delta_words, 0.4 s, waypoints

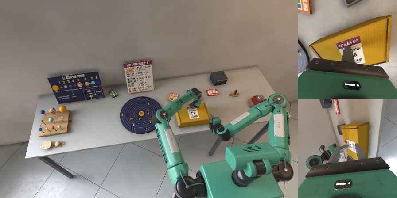R 403 1231 682, -12 56 82, 7 83 -56, 50. L 295 1317 833, 0 100 2, 93 1 -37, 0. Base. Camera 1414, -3 81 58, 100 4 0

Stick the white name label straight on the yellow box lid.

R right 44 up 18 near 2 tipaway 0 L right 3 near 17 tipnear 1 cw 1 open 1 B500500500
